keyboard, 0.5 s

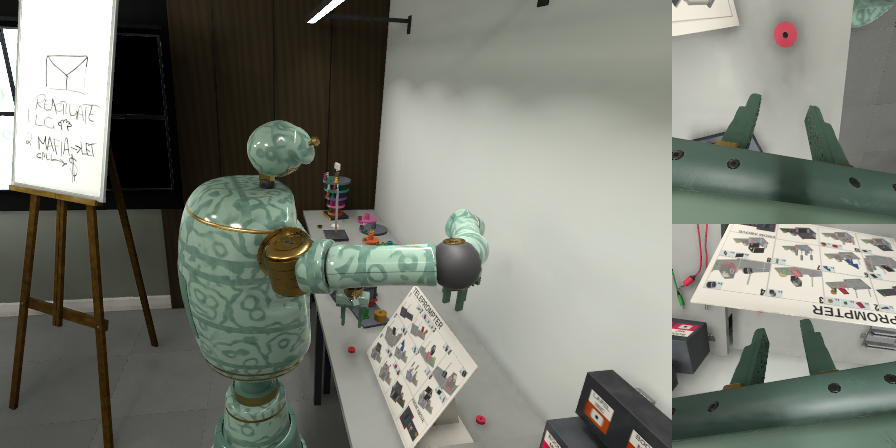R 329 560 964, 0 100 0, -52 0 85, 34. L 90 840 1280, 1 100 4, -98 0 17, 48. Base. Camera 919, 1 35 94, 100 -4 0

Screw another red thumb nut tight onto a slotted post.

L> d2 f34 s55 k2 e2
